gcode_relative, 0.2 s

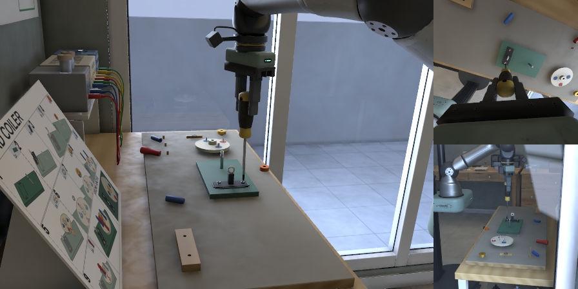R 453 -291 212, 0 0 -100, 40 -92 0, 31. Base. Camera 702 558 429, -20 -92 -32, -98 20 3

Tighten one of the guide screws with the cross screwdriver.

G91 G1 X-0.2 Y0.1 Z-0.8 A0.0 B0.0 C22.3 S22.2
